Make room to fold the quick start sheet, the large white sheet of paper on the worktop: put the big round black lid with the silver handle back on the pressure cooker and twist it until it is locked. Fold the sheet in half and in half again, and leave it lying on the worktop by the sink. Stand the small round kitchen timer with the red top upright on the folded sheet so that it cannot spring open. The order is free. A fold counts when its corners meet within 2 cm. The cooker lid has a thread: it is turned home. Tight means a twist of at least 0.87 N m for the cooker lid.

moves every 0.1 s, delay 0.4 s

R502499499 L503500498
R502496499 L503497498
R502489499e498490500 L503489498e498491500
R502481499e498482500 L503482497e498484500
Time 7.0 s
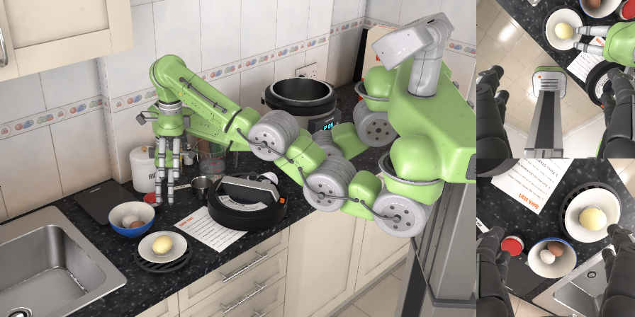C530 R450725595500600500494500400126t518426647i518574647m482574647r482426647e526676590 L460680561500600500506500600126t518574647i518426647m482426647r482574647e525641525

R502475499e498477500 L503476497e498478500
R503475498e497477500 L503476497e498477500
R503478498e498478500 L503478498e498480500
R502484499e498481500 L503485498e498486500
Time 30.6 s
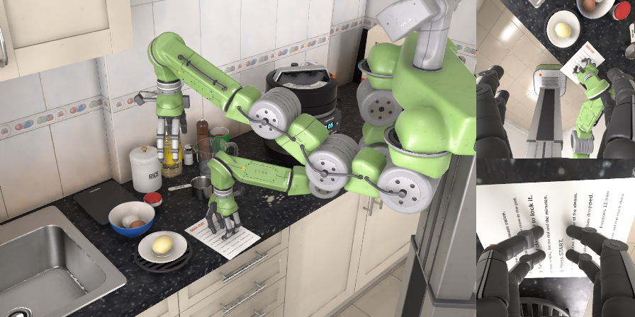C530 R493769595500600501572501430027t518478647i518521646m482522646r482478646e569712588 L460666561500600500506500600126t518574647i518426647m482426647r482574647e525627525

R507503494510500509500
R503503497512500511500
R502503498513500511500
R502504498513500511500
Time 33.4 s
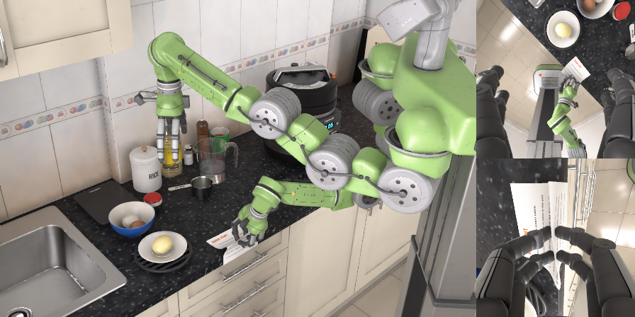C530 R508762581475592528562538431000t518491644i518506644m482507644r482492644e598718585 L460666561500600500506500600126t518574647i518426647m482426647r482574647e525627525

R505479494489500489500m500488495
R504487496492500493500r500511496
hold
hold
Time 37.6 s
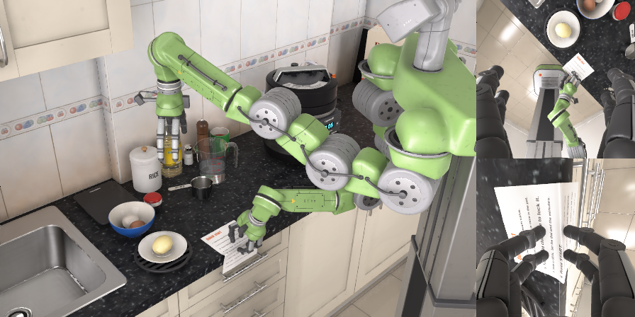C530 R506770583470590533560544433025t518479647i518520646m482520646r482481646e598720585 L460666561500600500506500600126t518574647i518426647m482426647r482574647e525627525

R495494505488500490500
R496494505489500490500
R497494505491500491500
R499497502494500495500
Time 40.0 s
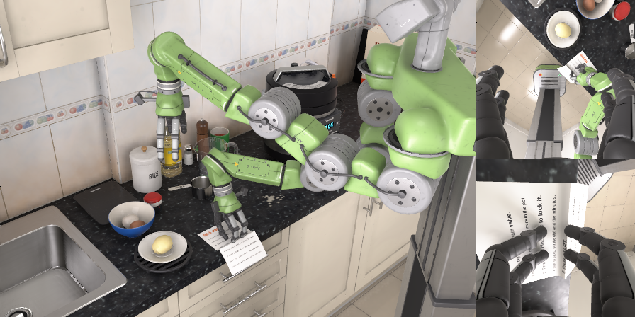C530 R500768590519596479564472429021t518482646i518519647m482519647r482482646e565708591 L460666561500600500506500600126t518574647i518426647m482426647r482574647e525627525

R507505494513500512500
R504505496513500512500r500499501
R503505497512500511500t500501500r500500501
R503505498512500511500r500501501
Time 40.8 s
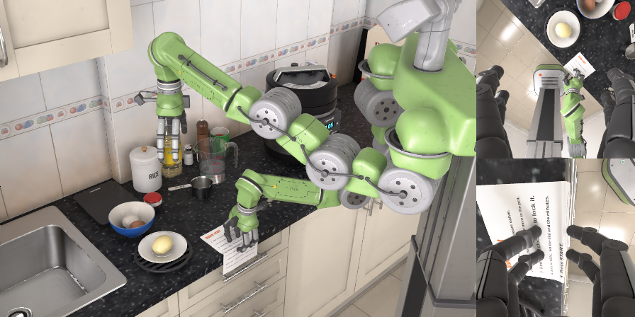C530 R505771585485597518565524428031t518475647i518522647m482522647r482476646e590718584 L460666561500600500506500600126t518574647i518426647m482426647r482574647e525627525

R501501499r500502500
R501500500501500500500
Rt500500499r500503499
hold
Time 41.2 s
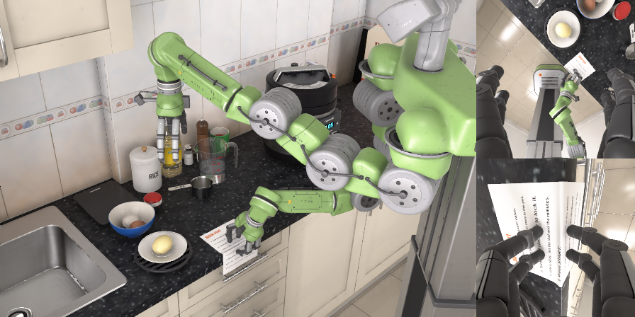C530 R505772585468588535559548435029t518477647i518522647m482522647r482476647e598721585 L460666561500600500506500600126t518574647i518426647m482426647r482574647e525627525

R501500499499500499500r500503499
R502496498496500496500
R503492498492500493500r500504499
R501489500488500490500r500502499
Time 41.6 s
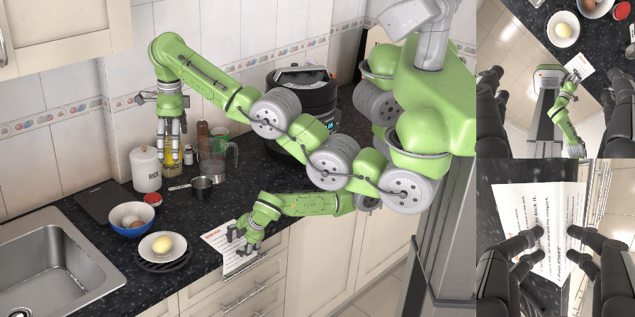C530 R505773585467587538558550436029t518478647i518523647m482523647r482477647e599721585 L460666561500600500506500600126t518574647i518426647m482426647r482574647e525627525

R498488502487500488500r500499500
R495488504487500488500
R494489506487500488500
R492491509487500488500
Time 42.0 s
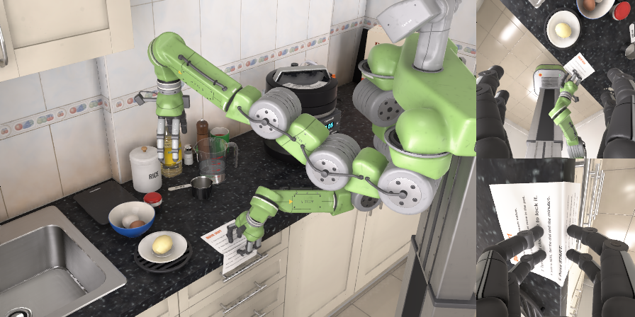C530 R505771584472591532561543433029t518478646i518523647m482522647r482479647e597720585 L460666561500600500506500600126t518574647i518426647m482426647r482574647e525627525

R491494511487500489500
R492500509492500493500
R495506506
R499509502
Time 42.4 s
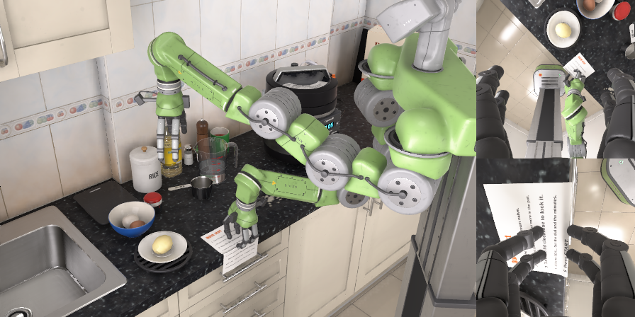C530 R504767586489599512566516427029t518478646i518522647m482522647r482479646e587717584 L460666561500600500506500600126t518574647i518426647m482426647r482574647e525627525

R501507500
R502504499
R503501497
R508500491
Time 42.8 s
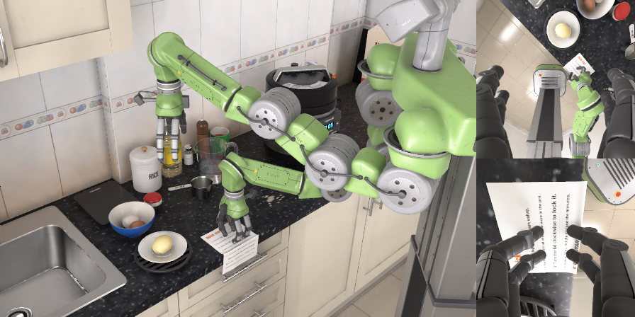C530 R500767590500600500567500426029t518478646i518522647m482522647r482478646e577714586 L460666561500600500506500600126t518574647i518426647m482426647r482574647e525627525

R513500486
R510500489
R505499495
hold
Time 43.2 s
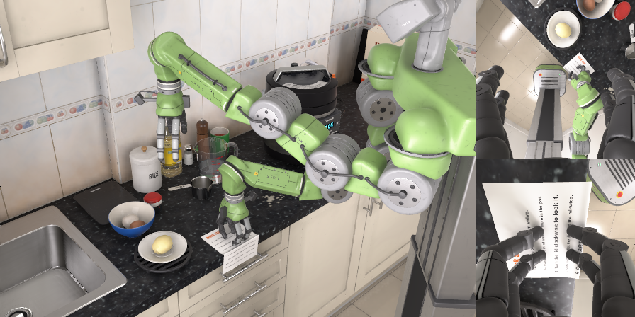C530 R501769589500600500567500426028t518478646i518522647m482522647r482478646e578715586 L460666561500600500506500600126t518574647i518426647m482426647r482574647e525627525

hold
hold
hold
hold
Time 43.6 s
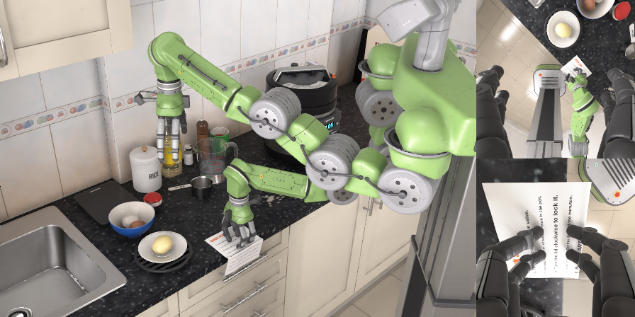C530 R504769586500600500567500426028t518478646i518522647m482522647r482478646e581715585 L460666561500600500506500600126t518574647i518426647m482426647r482574647e525627525

hold
R498500503
R495500505
R496499504
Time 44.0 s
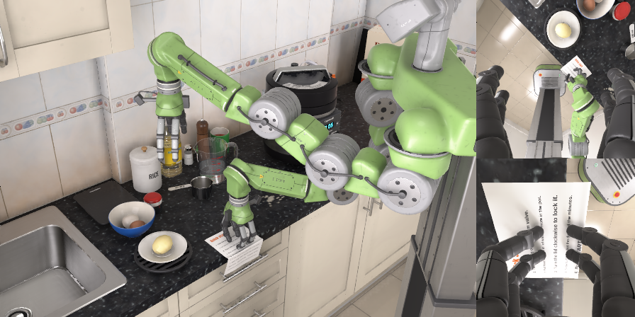C530 R504769586500600500567500426028t518478646i518522647m482522647r482478647e581715585 L460666561500600500506500600126t518574647i518426647m482426647r482574647e525627525

R499499501
hold
hold
hold
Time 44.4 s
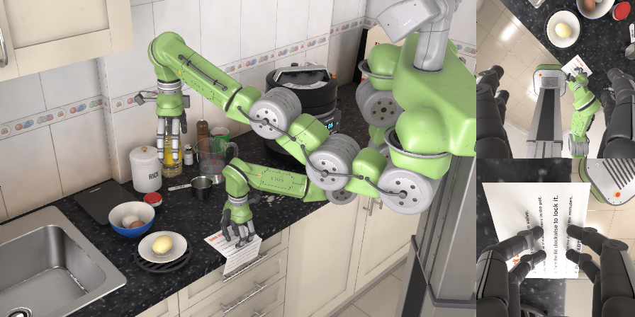C530 R503769587500600500567500426028t518478646i518522647m482522647r482479646e580715586 L460666561500600500506500600126t518574647i518426647m482426647r482574647e525627525

Ri500499500
hold
hold
hold
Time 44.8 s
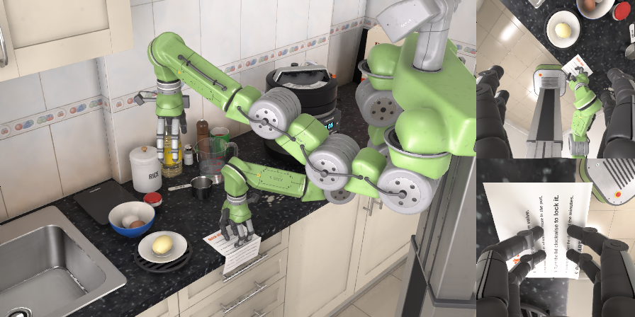C530 R502769587500600500567500426029t518478646i518522647m482522647r482478646e579715586 L460666561500600500506500600126t518574647i518426647m482426647r482574647e525627525

hold
hold
R502500499t500498500i500502499m500502499r500498500
R503501498t500496500i500505499m500505499r500495500
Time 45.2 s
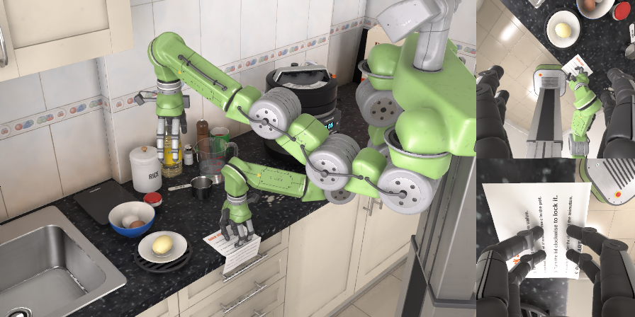C530 R502769587500600500567500426028t518478646i518522647m482522647r482478646e579715586 L460666561500600500506500600126t518574647i518426647m482426647r482574647e525627525

R504503496504500504500i500506500m500506500
R504504495509500508500m500504500
R504504495512500510500m500502501r500495501
R504505496512500511500
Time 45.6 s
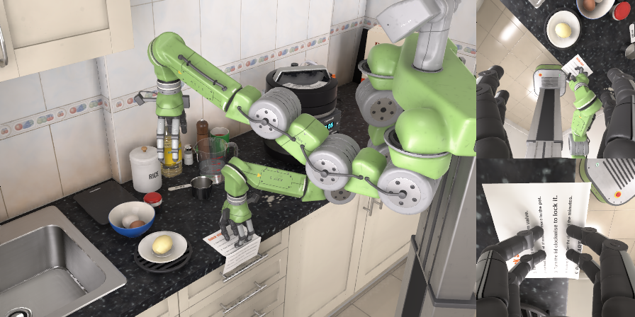C530 R502769587500600500567500426028t518477646i518522647m482522646r482478647e579715586 L460666561500600500506500600126t518574647i518426647m482426647r482574647e525627525

R503505497512500511500
R502505498511500510500r500497501
R501503499507500506500
hold
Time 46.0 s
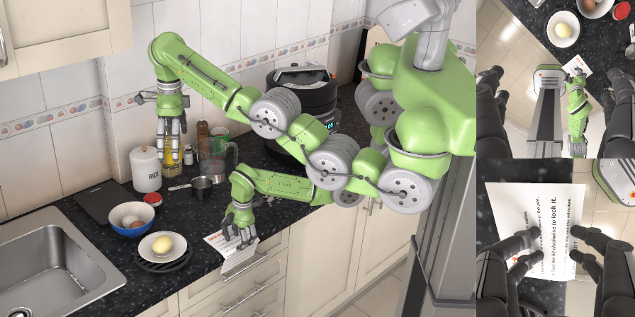C530 R503770586490599511566515427037t518474646i518527646m482527646r482475646e586718584 L460666561500600500506500600126t518574647i518426647m482426647r482574647e525627525

Ri500499500m500499500
hold
Rr500499501
hold
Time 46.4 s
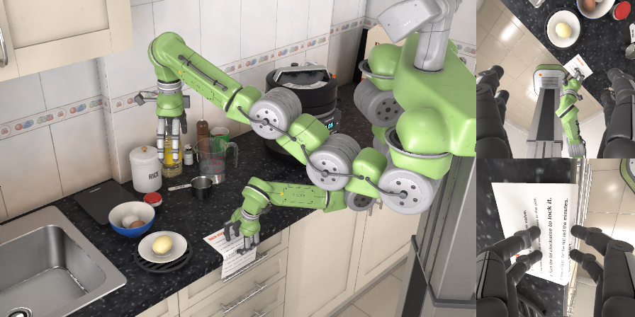C530 R504772586477594526563534430037t518474646i518527646m482527647r482473646e594720584 L460666560500600500506500600126t518574647i518426647m482426647r482574647e525627525

hold
hold
hold
hold
R502500498504500504500t500501500i500498500m500497500r500502500
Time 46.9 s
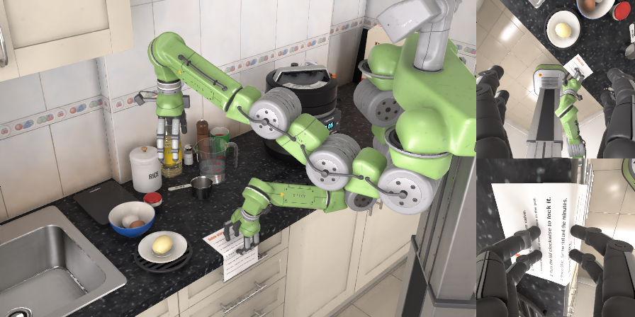C530 R504772586477594526563535430037t518474646i518527646m482527647r482473647e594720584 L460666561500600500506500600126t518574647i518426647m482426647r482574647e525627525

R503499497508500507500t500502500i500496499m500495499r500505499
R503499496509500508500t500507498i500490497m500489497r500512496
R504501496507500507500t500511497i500484495m500483495r500518494
R503501497504500504500t500511497i500484495m500483495r500516495
R501499498t500505499i500491498m500490497r500507499
R500498499t500500501i500497500m500496499r500501501
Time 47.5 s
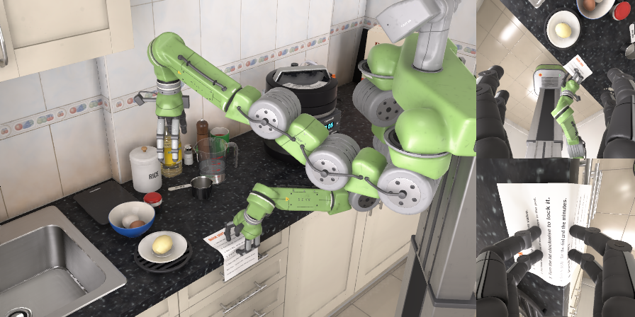C530 R504772585471590533560544433034t518475646i518525646m482525646r482475647e596721584 L460666561500600500506500600126t518574647i518426647m482426647r482574647e525627525

R500499500t500499502i500498501m500497500r500500502
R501499500t500501501i500497500m500496500r500501501
R502498499t500503499i500494499m500494499r500504499
R502498499t500505499i500492498m500491498r500506498
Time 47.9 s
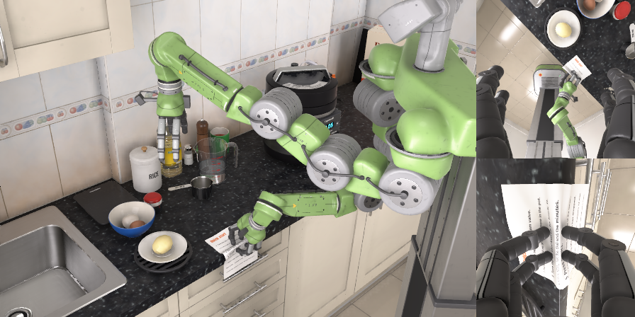C530 R505772584467586537558550436013t518486644i518515643m482515644r482488643e599721585 L460666560500600500506500600126t518574647i518426647m482426647r482574647e525627525

R502498498t500505499i500491498m500490497r500507498
R502498498t500505499i500491497m500491497r500506498
R501498499t500505499i500491498m500491497r500506499
R501498499t500505499i500491497m500490497r500507498
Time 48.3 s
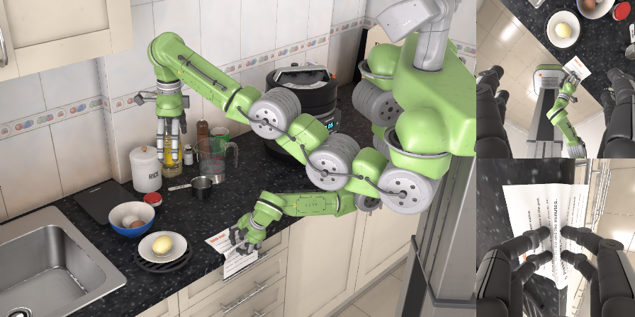C530 R506772584467587537558550436011t518486644i518514644m482513645r482489644e600721585 L460666561500600500506500600126t518574647i518426647m482426647r482574647e525627525

R501498499t500505499i500491497m500489496r500508498
R501498498t500505498i500490496m500488495r500509497
R502495498499500499500t500506498i500489496
R504482496495500495500m500487495r500510496
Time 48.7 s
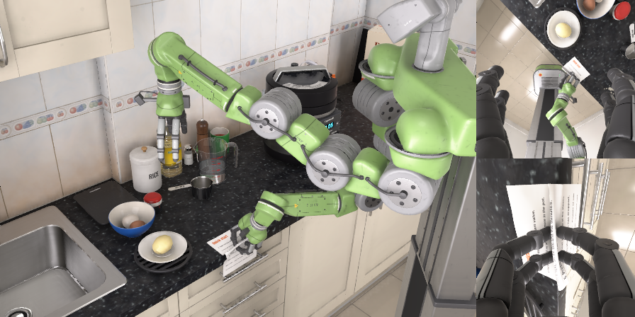C530 R506771583467587537558550436000t518492644i518508643m482509644r482493643e600721585 L460666560500600500506500600126t518574647i518426647m482426647r482574647e525627525

R506469494490500491500
R506467493487500489500t500507497i500489495
R506471494487500488500m500487494r500511496
R506474494488500488500
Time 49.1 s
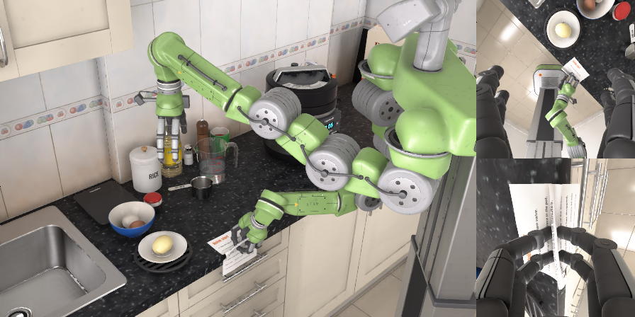C530 R507769582468588536559548435000t518492644i518508644m482509644r482494643e600721585 L460666561500600500506500600126t518574647i518426647m482426647r482574647e525627525

R505476494487500488500i500488495
R505477493487500488500m500486494
R505479494488500489500
R504487496493500493500
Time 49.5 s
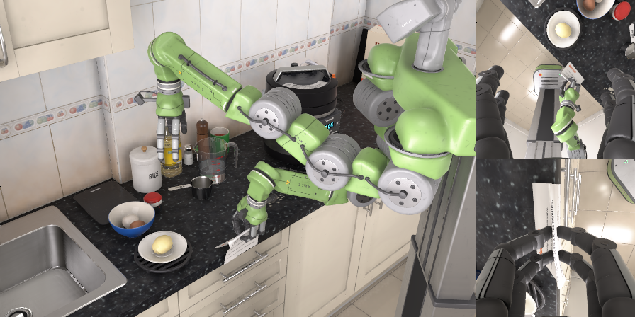C530 R510756579483597519565526428000t518492644i518508644m482509645r482493644e594716584 L460666561500600500506500600126t518574647i518426647m482426647r482574647e525627525

R502495498t500508497
hold
Rr500512495
hold
